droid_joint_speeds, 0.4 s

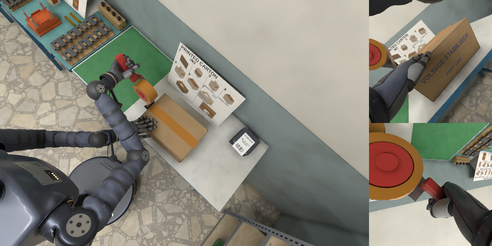R joints 55 0 -54 94 -14 -82 -82, 662 16 1206, 90 -39 19, 39 57 -72, 0, tips 21 58 109, 21 38 77, 5 34 75, -9 29 71, -19 32 82. L joints 14 4 -55 109 -15 -58 31, 453 -122 939, 36 -21 -91, -78 47 -42, 30, tips 55 -104 74, 27 -144 96, 4 -154 101, -18 -145 98, -40 -124 84. Torso joints 786. Base. Camera 314 -335 1969, 30 6 -95, 56 -82 13

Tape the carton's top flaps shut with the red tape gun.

[0.22, -0.15, -0.35, -0.36, 0.04, -0.04, 0.19, 1.00, 0.000, 0.000, 0.000, 0.000, 0.000, 0.000, 0.000, 0.000, 0.000, 0.000, 0.000, 0.000, 0.000, 0.000, 0.000, 0.00, 0.00, 0.00, 0.01, 0.00, -0.01, 0.00, 0.84, 0.000, 0.000, 0.000, 0.000, 0.000, -0.001, 0.003, 0.002, -0.001, 0.000, 0.003, 0.002, 0.000, 0.005, 0.006, -0.001, 0.000, 0.000, 0.000]
